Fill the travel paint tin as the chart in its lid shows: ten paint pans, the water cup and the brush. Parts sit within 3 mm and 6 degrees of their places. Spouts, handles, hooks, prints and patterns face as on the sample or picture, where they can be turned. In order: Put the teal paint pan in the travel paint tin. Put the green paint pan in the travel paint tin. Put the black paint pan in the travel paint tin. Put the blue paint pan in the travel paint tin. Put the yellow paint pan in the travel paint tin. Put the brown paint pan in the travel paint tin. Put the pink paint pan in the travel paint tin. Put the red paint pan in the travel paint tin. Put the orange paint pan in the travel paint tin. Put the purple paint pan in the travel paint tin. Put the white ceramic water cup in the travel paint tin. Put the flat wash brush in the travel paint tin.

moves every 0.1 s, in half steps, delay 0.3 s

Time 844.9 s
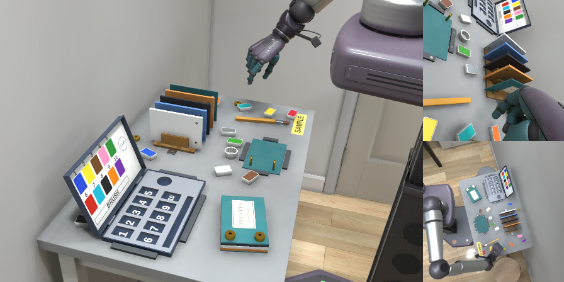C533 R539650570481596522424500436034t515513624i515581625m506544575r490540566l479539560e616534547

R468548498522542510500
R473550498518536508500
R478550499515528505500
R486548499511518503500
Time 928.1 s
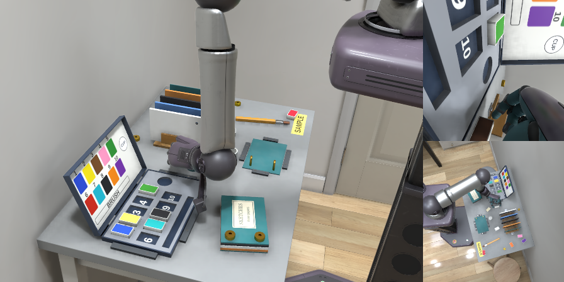C533 R491672488524557579404500529034t515513624i515581626m506544574r491540566l479539559e503553460

hold
hold
hold
Rt500505501i500495500
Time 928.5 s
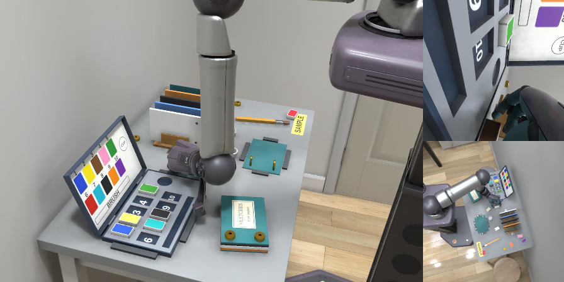C533 R491675488524557579404500529034t515513624i515581626m506544574r491540566l479539559e503556459

hold
Ri500495500
Rt500504500i500494500
Rt500505500i500494500
Ri500494500
Rt500503499i500496499
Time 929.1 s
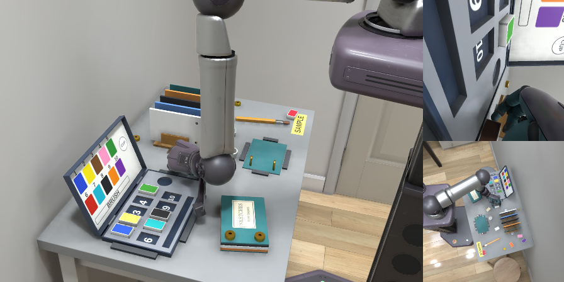C533 R491675488524557578404500529027t515518625i515576626m506544574r491540566l479539559e503556459

Rt500504499i501495499m500500498r499500498l500501498
R503492501m500500497r500500497
R503480501m500500497l501500497
R501466497497500502500m500500497r500500497l500500498
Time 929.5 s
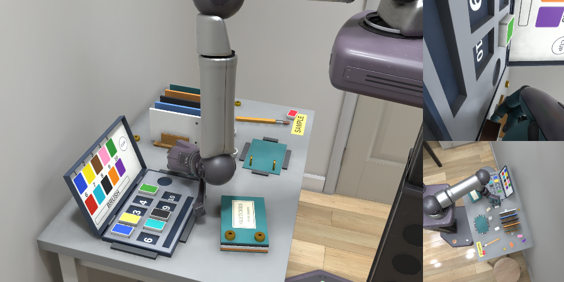C533 R491675488524557578404500529024t515519625i515573626m506544574r491540566l479539559e503556459

R496456493490500503500
R492454486482500509500
R489456481475500513500
R487462475469500518500
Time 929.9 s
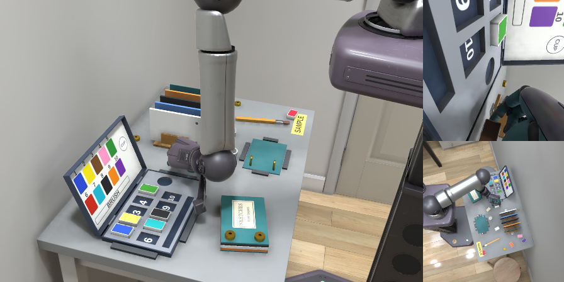C533 R491672488524558578404500529024t515519625i515573626m506544570r490540562l479540556e503554459

R485470471466498525500
R485476471464498529500e502456534
R485480474463496531500t501505499m500500499r500501499l501500499e503466536
R486482476461496532500e503472540
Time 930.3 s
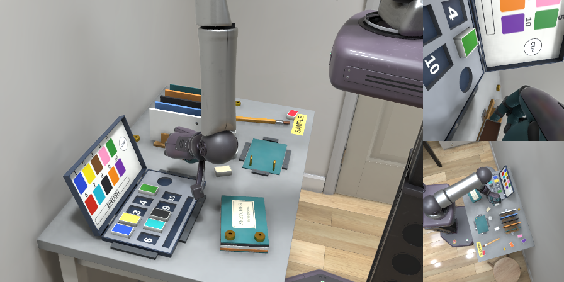C533 R488666484519569569404497529024t515519625i515573626m506544569r490540561l478540556e503544463

R487484475462494534500e504484537
R487486475462492534500
R489488474464490533500
R487488475464490533500
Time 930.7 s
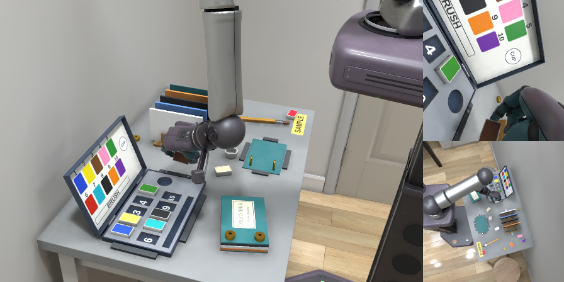C533 R485663479505584554405487529024t515519624i515573626m506544568r490541561l479540555e503538468

R487490475463488531500
R486492473462488530500
R484492473461486528500
R482492469460484526500
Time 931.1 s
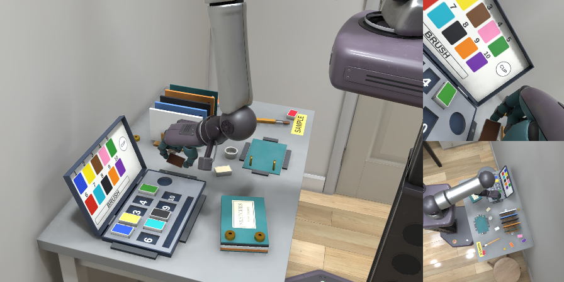C533 R482661474486592536407475528024t516519624i515573626m506544568r490541561l479540555e503536474

R478492464457484521500
R475492462455484515500
R470494457455484506500
R466496455454486497500
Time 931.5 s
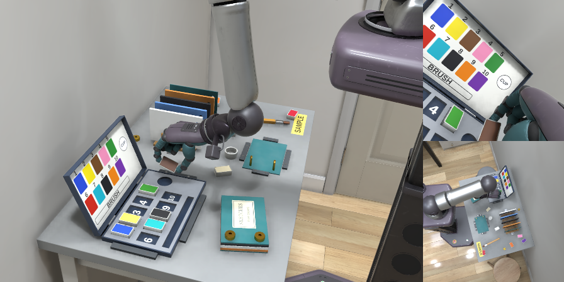C533 R478661469470594514410467527024t516519624i515573626m506544568r490541561l479540555e504538480

R463496454455488487500
R462498453455490480500
R462500453458492476500
R462504453458494476500
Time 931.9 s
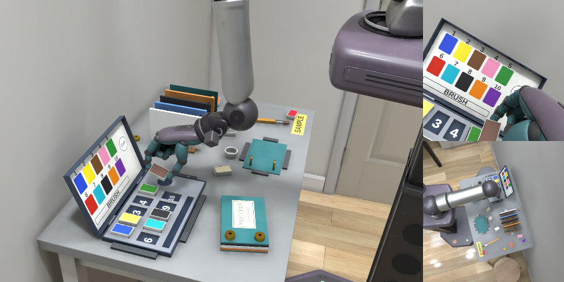C533 R473660461467594488408471528024t516519624i515573626m506544568r490541561l479540555e506538488

R465508453457494479500
R468514458460496484500
R475522466464498491500
R483530475473498498500
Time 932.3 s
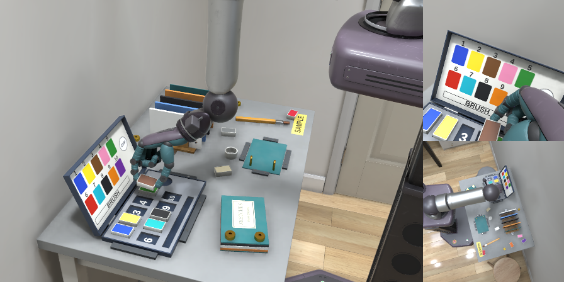C533 R467660452479591465405489528024t516519624i515573626m506544568r490541561l479540555e508535494

R490538483480500502500
R495538491489500502500
R498534497494500501500
R501524497
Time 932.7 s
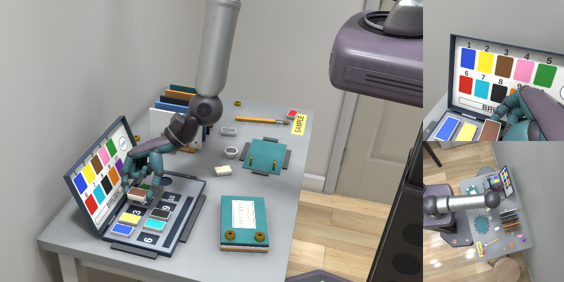C533 R463664446485584448404500528024t516519624i515573626m506544568r490541561l479540555e511542502

hold
R503504501
hold
hold
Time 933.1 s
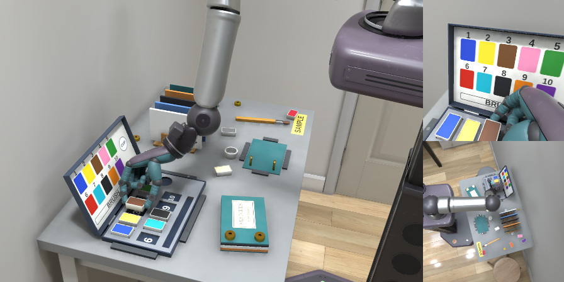C533 R462670445485582445404501527024t516519624i515573626m506544568r490541561l479540555e513550504

R503502501503500501500
R501504502506500499500
R500508500
R500508500504500500500
R503510501
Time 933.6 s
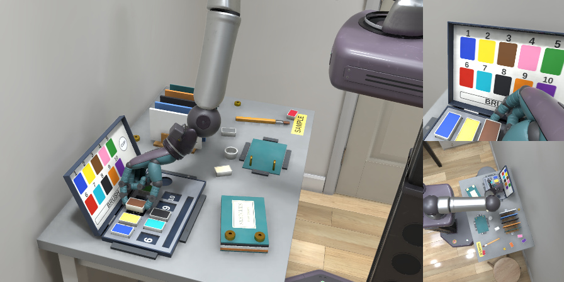C533 R462670445484582445404500528024t516519624i515573626m506544568r490541561l479540555e513551504

hold
R503504501
hold
hold
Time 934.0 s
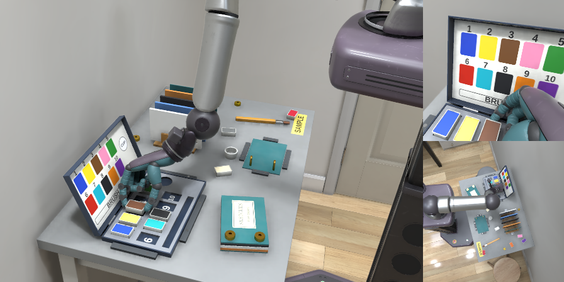C533 R462672445485583447404500528024t516519624i515573626m506544568r490541561l479540555e512551502

hold
Rt500503500i500497499
Rt500501500i500499500
Rt500499500i500501500
Rt500497500i500503500
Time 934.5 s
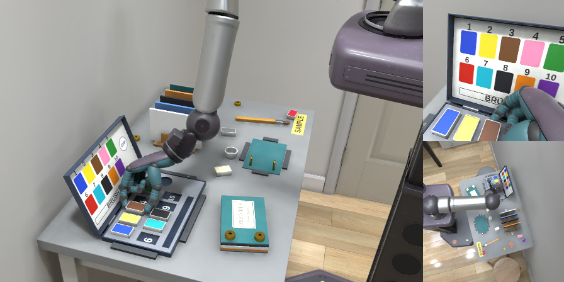C533 R462672445485583447404500528024t516519624i515573626m506544568r490541561l479540555e512552502

hold
hold
R503496501t500501500i500502500m500500501r500500501l500500501
R503484501t500501500i500501500m500500503r500500502l500500502
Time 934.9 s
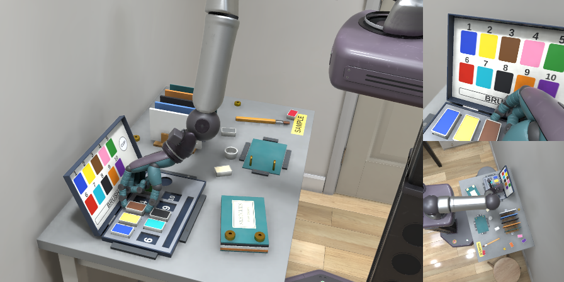C533 R462672445485583447404500528027t515517624i515575625m506544568r490541561l479540555e512552502

R504468502m500500504
R505446509m500500504r500500502l500500502
R506428518499500503500r500500502l500500502
R509416539499502505500m500500502r500500502
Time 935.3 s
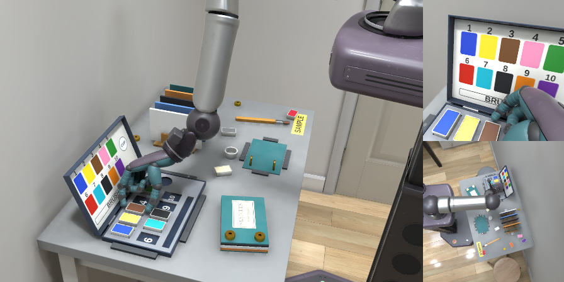C533 R462671445485583447404500528028t515517624i515577625m506544570r490541562l479540556e511552502

R514412562498502508500r500500502
R521414590494504513500l500500501
R524420611491504517500r500499501
R529428627489504521500r500499501
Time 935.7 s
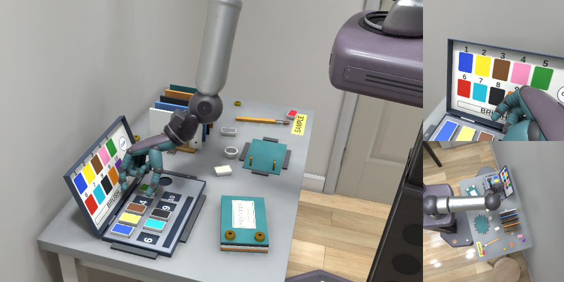C533 R463661448483583447404498528028t515517624i515577625m506544574r490541564l478540558e513543505

R529436634488502523500
R532444639488502523500l501499500
R531450642488502523500
R531456642490502522500
